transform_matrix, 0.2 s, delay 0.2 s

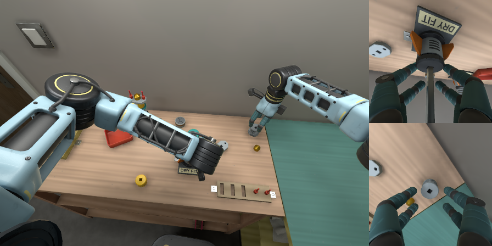R 601 -224 926, 0 0 -100, 81 -58 0, 50, tips 18 -33 131, 19 33 131, -19 33 131, -19 -33 131. L 440 42 937, 55 23 -80, -38 93 1, 48, tips 18 31 131, 19 -33 131, -19 -18 129, -19 17 129. Base. Camera 129 11 1479, 60 10 -79, 15 -99 0
right matrix: 0.580 0.815 0.000 0.601 0.815 -0.580 0.003 -0.224 0.002 -0.002 -1.000 0.926; gripper: 0.050; thumb: 0.018 -0.033 0.131; index: 0.019 0.033 0.131; middle: -0.019 0.033 0.131; ring: -0.019 -0.033 0.131
left matrix: -0.744 -0.378 0.551 0.440 -0.300 0.926 0.229 0.042 -0.597 0.005 -0.802 0.937; gripper: 0.048; thumb: 0.018 0.031 0.131; index: 0.019 -0.033 0.131; middle: -0.019 -0.018 0.129; ring: -0.019 0.017 0.129
base: 0.000 0.000 0.000

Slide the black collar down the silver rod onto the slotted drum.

right matrix: 0.580 0.815 0.000 0.601 0.815 -0.580 0.002 -0.224 0.002 -0.001 -1.000 0.926; gripper: 0.051; thumb: 0.018 -0.034 0.131; middle: -0.019 0.034 0.131; ring: -0.019 -0.034 0.131
left matrix: -0.745 -0.377 0.550 0.439 -0.302 0.926 0.226 0.042 -0.595 0.003 -0.804 0.935; gripper: 0.033; thumb: 0.018 0.026 0.131; index: 0.019 -0.025 0.130; middle: -0.019 -0.019 0.128; ring: -0.019 0.018 0.128
